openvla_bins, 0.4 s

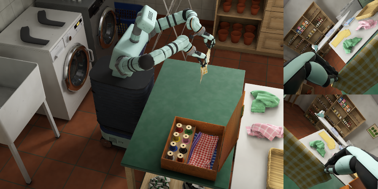R 381 -184 2031, 25 74 62, 90 6 -43, 0, tips 13 37 105, 18 47 105, 4 42 106. L 456 -314 2159, 24 74 62, -91 -5 41, 0, tips 12 -31 104, 19 -38 104, 4 -40 104. Base. Camera 1550, -5 -72 -69

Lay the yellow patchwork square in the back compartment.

128 128 128 128 128 128 0 128 128 128 128 128 128 128 128 128 128 128 128 128 128 128 0 128 128 128 128 128 128 128 128 128 129 52 129
